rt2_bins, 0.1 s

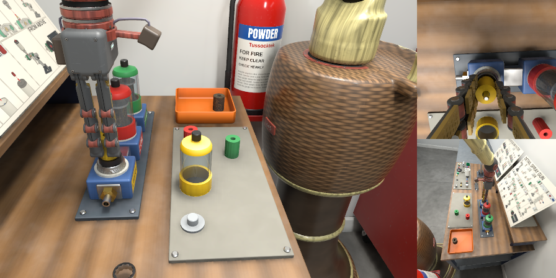R 614 216 968, 1 0 -100, -19 -98 0, 27. Camera 580 672 1242, -25 -81 -53, -96 27 3

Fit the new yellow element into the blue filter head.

0 128 128 128 128 128 128 171
